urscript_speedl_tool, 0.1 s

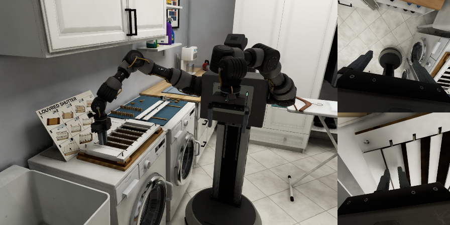R -352 606 1115, 0 100 0, 38 0 93, 23. L 210 357 771, 0 100 0, -91 0 41, 110. Base. Camera 692, 0 37 93, 100 0 0

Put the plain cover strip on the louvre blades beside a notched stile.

speedl(in_tool([0.000, 0.003, -0.099, 0.00, 0.00, 0.00]), a=5) # right
rq_move(203) # right
speedl(in_tool([0.000, 0.000, 0.000, 0.00, 0.00, 0.00]), a=5) # left
rq_move(0) # left
set_base([0.000, 0.000, 0.00])
